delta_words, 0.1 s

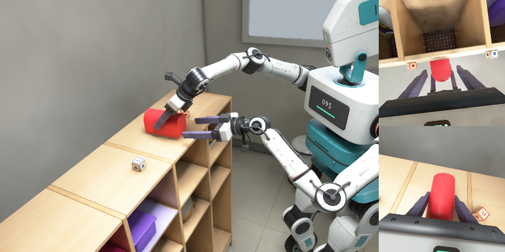R -152 588 1022, -58 77 28, 43 0 90, 74. L -33 589 960, -88 22 42, -43 0 -90, 96. Camera 639, -4 52 85, 100 8 0

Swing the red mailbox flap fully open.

R left 12 up 1 away 19 tipaway 0 close 10 L left 12 up 5 away 17 tipaway 0 close 3
